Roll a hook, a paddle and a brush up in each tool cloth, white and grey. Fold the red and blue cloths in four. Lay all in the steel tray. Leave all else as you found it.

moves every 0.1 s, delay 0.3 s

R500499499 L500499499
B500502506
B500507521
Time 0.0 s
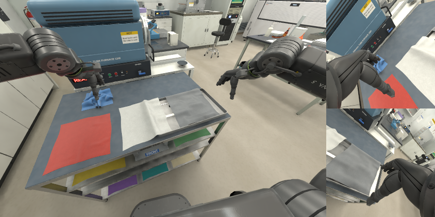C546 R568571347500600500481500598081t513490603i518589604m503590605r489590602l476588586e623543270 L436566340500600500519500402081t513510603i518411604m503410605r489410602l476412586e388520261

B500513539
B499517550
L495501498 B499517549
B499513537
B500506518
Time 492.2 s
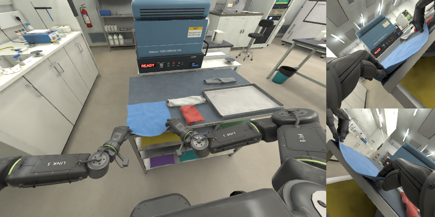C546 R508620333465580549455440566000t513534603i518547604m504548604r490543602l477545592e603569299 L459620325513580559483560422000t513466606i517456606m504460607r489462602l477460592e382569261

hold
hold
hold
hold
hold
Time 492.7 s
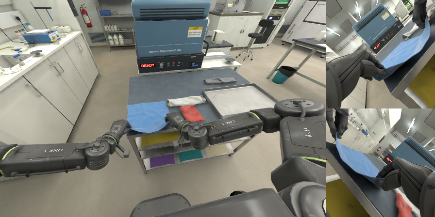C546 R507613335473586543455449574000t513534603i518547604m504548604r490543602l477545592e601563302 L458613326508586550487550415000t513466606i518456606m503460607r489462602l477460592e383562264

R499488504498501498500 L499488504497499500500
R498477509495503497500 L497477508495497501500e502479506
R497467512493504496500 L496467511492496501500e502470507
R496464513491505495500 L496463512491495501500
R496462514491505495500e490465509 L496462512490495501500e502478505
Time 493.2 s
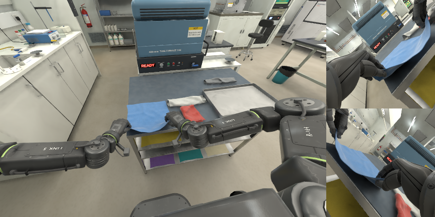C546 R507612336475587542455451575000t513534603i518547604m504548604r490543602l477545592e601562302 L458612327507587548487549414000t513466606i518456606m503460607r489462602l477460592e383562264

R496462514491505495500e489464508 L495461512490495501500e504465505
R496461514492505495500 L495461512490495501500e504463504
R496462513492505495500 L495461512491495501500e507461505
R496462512492504496500 L496463511491496501500e508467504
R496464510493504497500 L497464510492496501500e507472503
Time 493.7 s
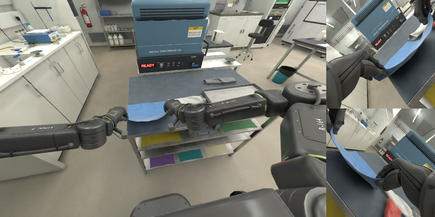C546 R506599341482593533458462582000t513534603i518546604m504548604r490543602l477545592e598551305 L456599331503593537492538408000t513466606i518456606m503460607r489462602l477460592e384552266

R496465510493503497500 L496465510493496500500e506475501
R496466509494503497500 L496465510494496500500e506477501
R496466509494503497500 L497465510494497500500e507478501
R496465509494504498500 L497466509494497500500e507479501
R497466510494504498500 L497466509494497500500
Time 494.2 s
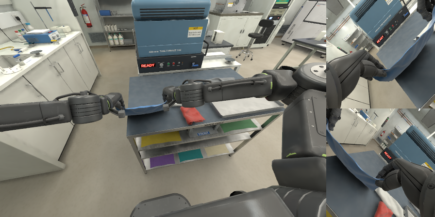C546 R505585346489596525461473588000t513534603i518546604m504548604r490543602l477545592e595540307 L455585336501596527497527404000t513466606i518456606m503460607r489462602l477460592e386538267

R497466509495503498500 L497467509494497500500
R497471507496502498500 L497471507495498500500
R498476504 L498477504
R499481502498501499500 L499481502498499500500
R499484500 L499483500498500500500
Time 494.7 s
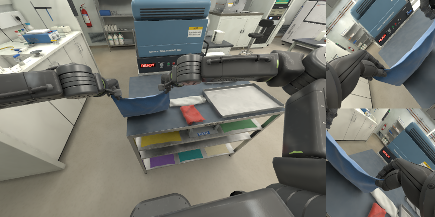C546 R504574349492598518464481591000t513534603i518546604m504548604r490543602l477545592e591531307 L453574339500598520501520402000t513466606i518456606m503460607r489462602l477460592e388530268

R499484500499500499500 L500484500
R499485501 L499484501
R499485501499500500500 L499485501499500500500
R499485501499500500500e497491498 L499485501499500500500
R499484500498500500500e496488497 L499485500
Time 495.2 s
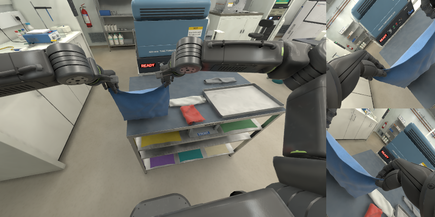C546 R503566350494599515464484592000t513534603i518546604m504548604r490543602l477545592e589528307 L453566340500599516502516401000t513466606i518456606m503460607r489462602l477460592e390527267

R499485500e496487497 L500485500499500500500
R500489500e498490497
L500493500
hold
R500498499
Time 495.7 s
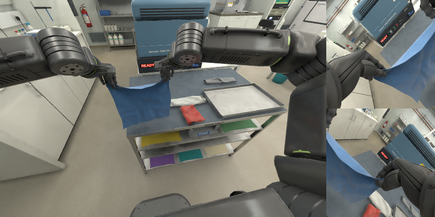C546 R502560351495599513464486592000t513534603i518546604m504548604r490543602l477545592e588524306 L452560341500599515502515401000t513466606i518456606m503460607r489462602l477460592e390525267

hold
hold
hold
hold
hold
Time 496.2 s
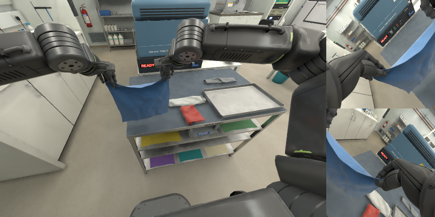C546 R502559351495599513464486592000t513534603i518546604m504548604r490543602l477545592e587523305 L452559341500599514502514401000t513466606i518456606m503460607r489462602l477460592e391524267

hold
hold
hold
hold
hold
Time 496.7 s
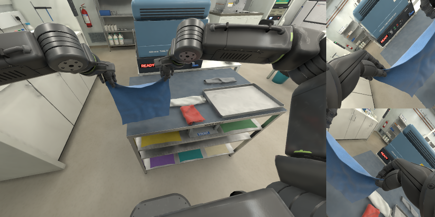C546 R502559351495599513464486592000t513534603i518546604m504548604r490543602l477545592e587523305 L452559341500599514502514401000t513466606i518456606m503460607r489462602l477460592e391524267

hold
hold
hold
hold
hold
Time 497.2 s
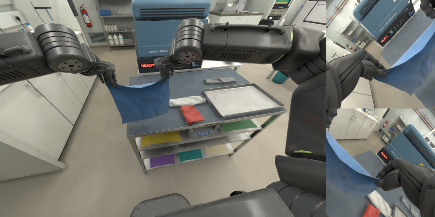C546 R502559351495599513464486592000t513534603i518546604m504548604r490543602l477545592e587523305 L452559341500599514502514401000t513466606i518456606m503460607r489462602l477460592e391524267

hold
hold
hold
hold
hold
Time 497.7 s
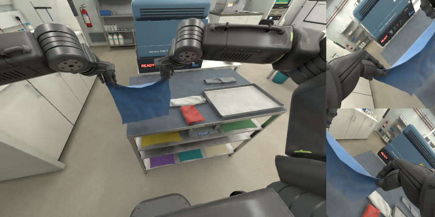C546 R502559351495599513464486592000t513534603i518546604m504548604r490543602l477545592e587523305 L452559341500599514502514401000t513466606i518456606m503460607r489462602l477460592e391524267

hold
hold
R501500497 L500500497
R502501494 L500501495
R503502492 L500502493e499496496
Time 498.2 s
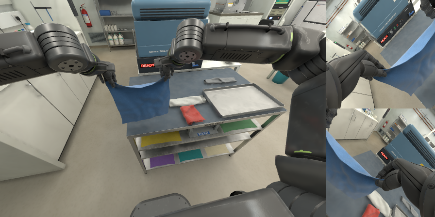C546 R502559351495599513464486592000t513534603i518546604m504548604r490543602l477545592e587523305 L452559341500599514502514401000t513466606i518456606m503460607r489462602l477460592e391524267

R504502490 L501502492e500493495
R504502490 L501502491e500491494
R504502490 L501502491e500492494
R504502490 L501502491
R504503491e503496496 L500502492
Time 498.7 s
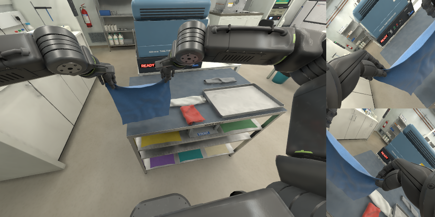C546 R503560349495599513464486592000t513534603i518546604m504548604r490543602l477545592e588523305 L452560339500599514502514401000t513466606i518456606m503460607r489462602l477460592e390524266

R503502490e503494495 L500502492
R503503491e503492494 L501503492
R503503492 L501503493
R503505493 L501504494
R502505494 L501505494
